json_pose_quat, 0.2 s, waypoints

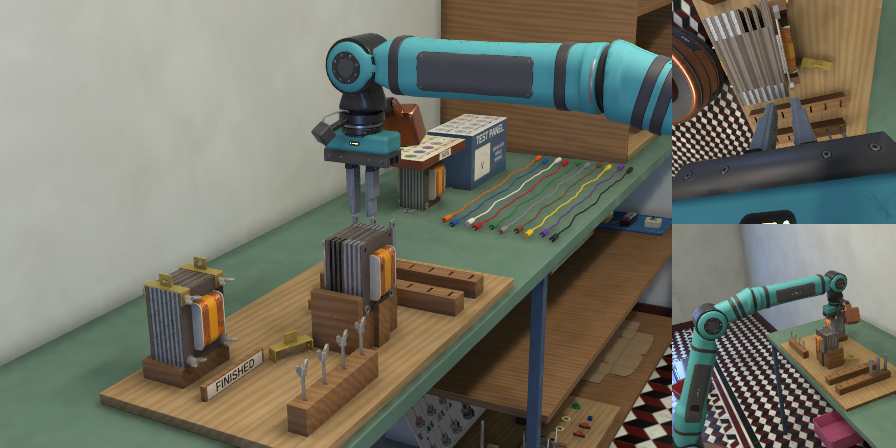R 816 104 216, 0 1 -100, 99 15 0, 18. Base. Camera -61 1214 653, 61 -73 -31, -77 -64 -3
{"arm": {"position": [0.816, 0.104, 0.216], "rotation": [0.002, -0.652, -0.758, -0.002], "gripper": 0.018}, "base": [0.000, 0.000, 0.000]}

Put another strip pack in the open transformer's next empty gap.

{"arm": {"position": [0.854, 0.012, 0.205], "rotation": [-0.003, -0.652, -0.758, 0.002]}}
